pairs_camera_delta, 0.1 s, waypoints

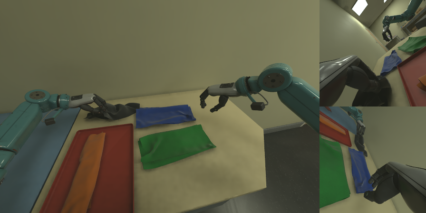R 206 3 495, -10 66 74, -79 -51 34, 22, tips 15 28 125, 21 66 125, 4 65 125. L -262 20 553, 52 51 69, -75 66 7, 0, tips 14 -38 126, 19 -51 126, 4 -48 126. Base. Head -9 39. Camera 1236, 0 -78 -63

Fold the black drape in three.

R: position x=+0 y=+0 z=+1 rotation rx=+0.1 ry=+0.0 rz=+0.0 grip=+1 thumb thumb_x=+0 thumb_y=+0 thumb_z=+0 index index_x=+0 index_y=+0 index_z=+1 middle middle_x=+0 middle_y=+0 middle_z=+0 | L: position x=+6 y=-33 z=-19 rotation rx=-2.2 ry=-3.8 rz=-3.0 thumb thumb_x=+3 thumb_y=-25 thumb_z=-10 index index_x=+0 index_y=+14 index_z=-6 middle middle_x=+1 middle_y=+8 middle_z=-4 | base forward=+0 left=+0 turn_left=+0.0 | head pan=+0.1 tilt=+0.1
